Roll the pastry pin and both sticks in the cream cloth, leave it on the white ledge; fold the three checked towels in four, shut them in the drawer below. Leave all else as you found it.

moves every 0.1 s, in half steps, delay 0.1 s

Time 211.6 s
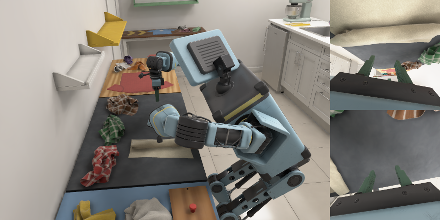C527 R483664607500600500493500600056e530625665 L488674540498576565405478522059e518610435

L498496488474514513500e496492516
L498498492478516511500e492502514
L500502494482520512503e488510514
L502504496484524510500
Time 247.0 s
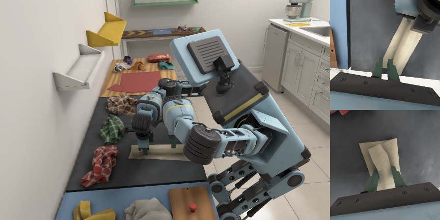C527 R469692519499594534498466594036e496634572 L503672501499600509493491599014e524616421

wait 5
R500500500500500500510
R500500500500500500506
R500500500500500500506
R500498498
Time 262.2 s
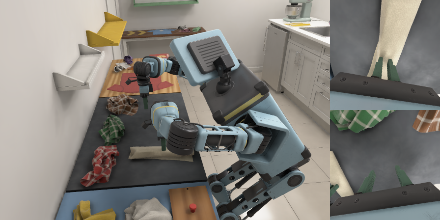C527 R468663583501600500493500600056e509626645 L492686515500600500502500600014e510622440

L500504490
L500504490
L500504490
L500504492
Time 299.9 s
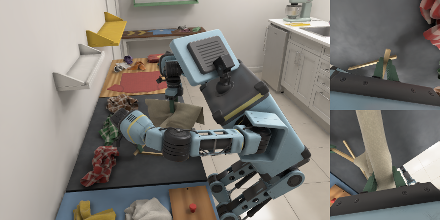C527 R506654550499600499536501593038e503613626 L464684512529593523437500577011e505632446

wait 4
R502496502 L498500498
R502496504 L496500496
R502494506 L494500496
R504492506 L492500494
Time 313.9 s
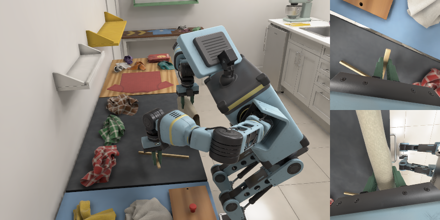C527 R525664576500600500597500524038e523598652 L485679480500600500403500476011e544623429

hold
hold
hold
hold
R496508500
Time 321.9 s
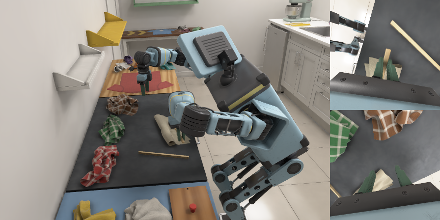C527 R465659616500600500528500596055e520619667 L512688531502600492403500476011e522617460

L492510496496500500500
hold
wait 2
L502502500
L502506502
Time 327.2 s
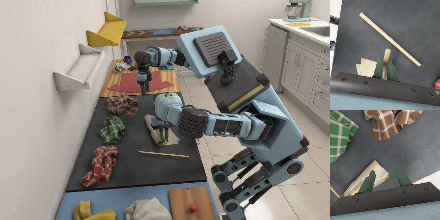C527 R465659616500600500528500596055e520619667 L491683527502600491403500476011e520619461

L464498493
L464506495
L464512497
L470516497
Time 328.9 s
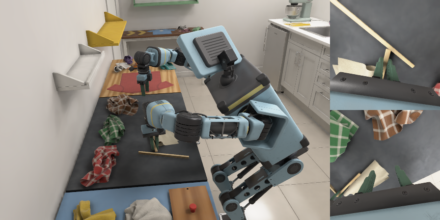C527 R465659616500600500528500596055e520619667 L481693527502600491403500476011e517626464

L520498504e502486504
L520500504e502496498
L520502504e500500500
L518500506e500500500
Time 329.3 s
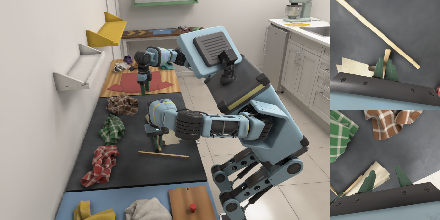C527 R465659616500600500528500596055e520619667 L486693528502600491403500475011e518624463

L518498506
L520500506
L520500506498500500500
L520500504
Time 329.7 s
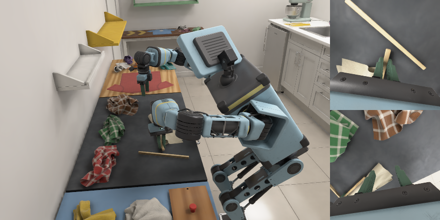C527 R465659616500600500528500596055e520619667 L490693529502600491403500475011e518623463

L520500504
L518500504
L510500504
hold
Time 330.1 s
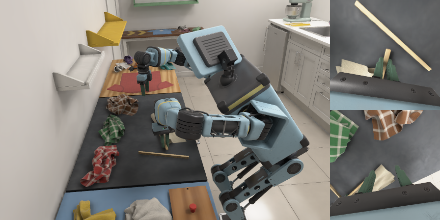C527 R465659616500600500528500596055e520619667 L494693530502600490403500475011e518623463

hold
hold
hold
hold
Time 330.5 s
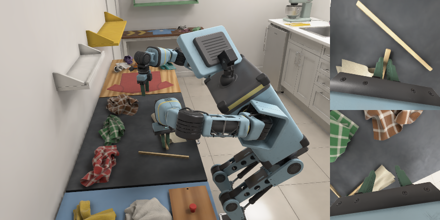C527 R465659616500600500528500596055e520619667 L494693530502600490403500475011e518623463

hold
L498482500
L496466498502502500500
L496458498
L496456500
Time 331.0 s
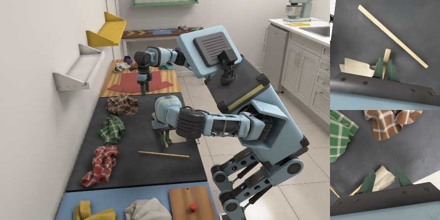C527 R465659616500600500528500596055e520619667 L493687530502600491403500476011e519621462

L498466502500492500500
L502480504500484500500
L508488510500476500500
L514492518500470500500e502482512
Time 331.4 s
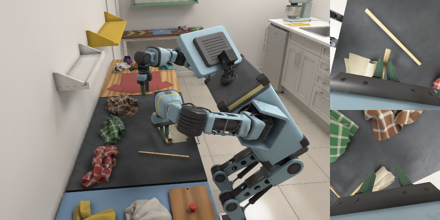C527 R465659616500600500528500596055e520619667 L494682531503600492406500465011e520618463

L521494527502468500500
L527494533502468500500
L531494537502468500500
L535494541502468500500
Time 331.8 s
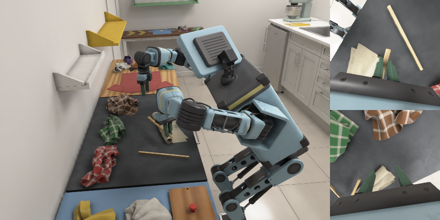C527 R465659616500600500528500596055e520619667 L500681539505600494420500440011e519614468

L537496543500470500500
L537496545500470500500
L535496547502468500500
L533498545502468500500
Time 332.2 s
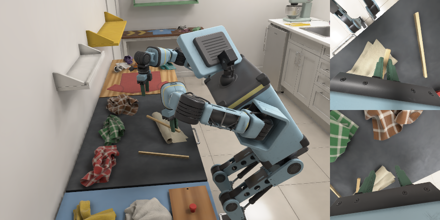C527 R465659616500600500528500596055e520619667 L508680547505600495434500425011e519611475

L533500541502468500500e501480534
L529500541502468500500e503480534
L527500541500468500500e495498532
L529502541500468500500e489512532
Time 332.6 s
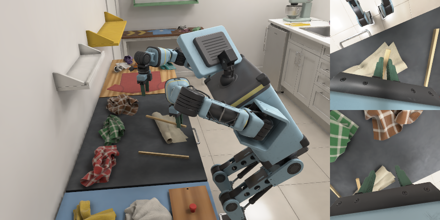C527 R465659616500600500528500596055e520619667 L515680557506600497455500411011e518609482

L529502543500468500500e493504536
L529504547502468500500
L529504547502468500500
L529506545500468500500e497502544
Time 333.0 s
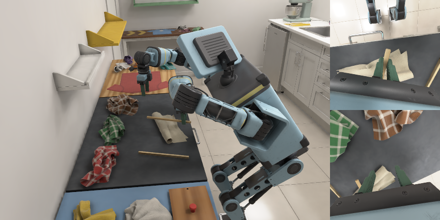C527 R465659616500600500528500596055e520619667 L521681566507600499478500402011e518608491

L527506543500468500500e493512540
L525506541500468500500e497506538
L523506537500466500500
L519504532502468500500
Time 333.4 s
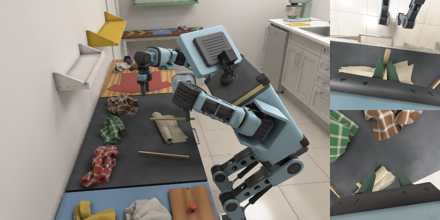C527 R465659616500600500528500596055e520619667 L527682575507600500504500400011e517609500

L513504526502468500500e499506522
L510504518500470500500e494516514
L506502508500482500500e496512508
L502500502e498506502
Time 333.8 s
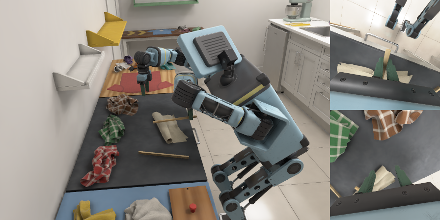C527 R465659616500600500528500596055e520619667 L529683580506600502524500403011e517610503

hold
hold
L492506512498496504500
L485512522498492506500
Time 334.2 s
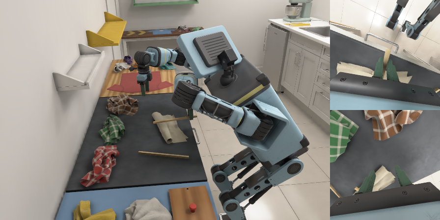C527 R465659616500600500528500596055e520619667 L528684581504600501526500403011e517611504

L483516526498492506500
L483514524498492506500
L492508514
hold
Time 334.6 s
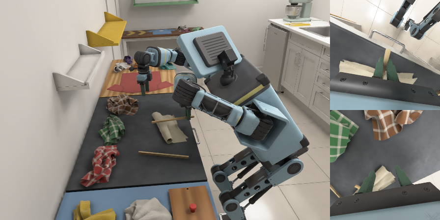C527 R465659616500600500528500596055e520619667 L526686585501600500530500405011e518611510

L500500500500500502500
hold
hold
Le492514494
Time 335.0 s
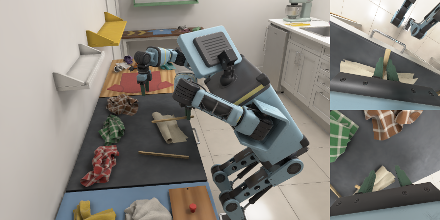C527 R465659616500600500528500596055e520619667 L526686585500600500530500405011e518611510

Le486528494
Le486530494
L498502500e488530498
L498504500e490526498
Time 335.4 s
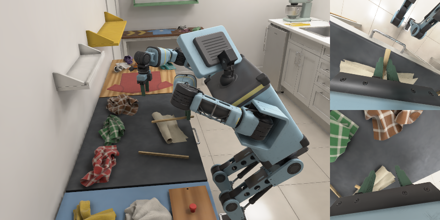C527 R465659616500600500528500596055e520619667 L526687585501600500530500405011e515618509

L500504500e494516498
L502506500
L500506500
L500506500
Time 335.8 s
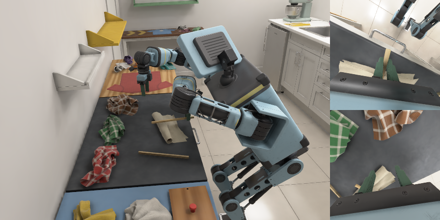C527 R465659616500600500528500596055e520619667 L526688585500600500530500405011e514620509

L500498500
hold
hold
hold
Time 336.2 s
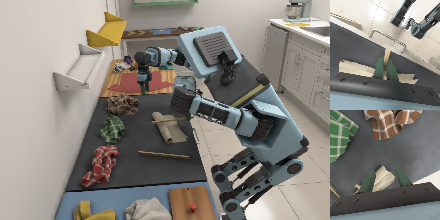C527 R465659616500600500528500596055e520619667 L526687585500600500530500405011e514620509

hold
hold
L500506500
L502510502
L502508502502500498500
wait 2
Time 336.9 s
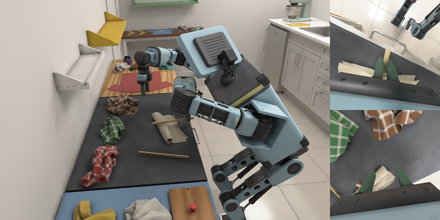C527 R465659616500600500528500596055e520619667 L526689585501600501530500405011e514621509

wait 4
L500502500
hold
hold
hold
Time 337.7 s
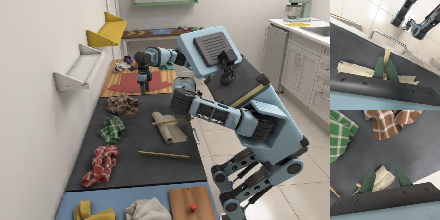C527 R465659616500600500528500596055e520619667 L526689585501600501530500405011e514621509

L500502500
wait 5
L500502500
hold
hold
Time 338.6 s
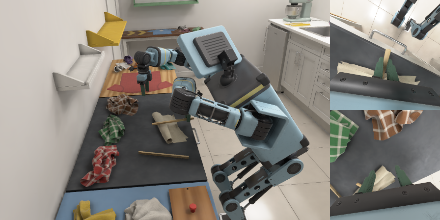C527 R465659616500600500528500596055e520619667 L526690585501600501530500405011e514621509

hold
L500502500
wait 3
L500502500
hold
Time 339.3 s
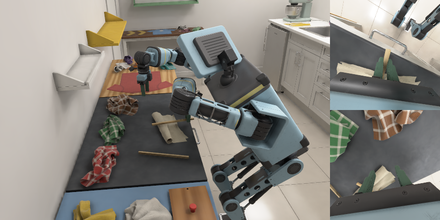C527 R465659616500600500528500596055e520619667 L526690585501600501530500405011e514621509

hold
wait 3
L500502500
hold
L496502498
